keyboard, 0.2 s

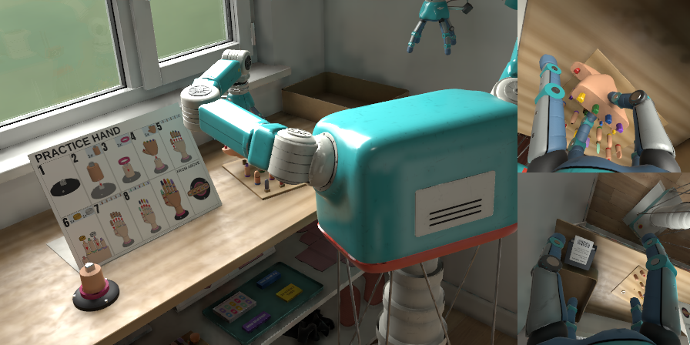R 467 469 1643, 0 100 0, -94 0 -35, 126, tips 0 -73 123, 72 0 123, 0 72 123, -72 0 123. L -95 681 1591, -1 100 0, -49 0 87, 20, tips 0 16 121, 82 0 119, 0 -18 122, -86 0 117. Base. Camera 797, -3 46 89, 100 7 0

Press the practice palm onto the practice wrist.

L> r7 s1 x15
